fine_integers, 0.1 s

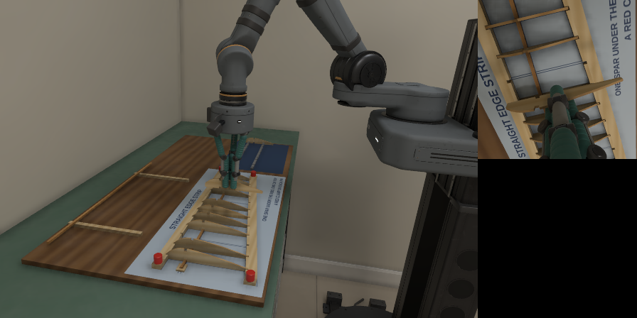R 497 169 877, 0 0 -100, -87 -50 0, 8. Base. Camera 331 940 1224, 18 -92 -34, -98 -20 4
49704,16900,87676,27161,-15717,57,753,0,0,0

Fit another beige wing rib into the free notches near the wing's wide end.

49619,22545,87676,27214,-15723,34,641,-1,-1,0
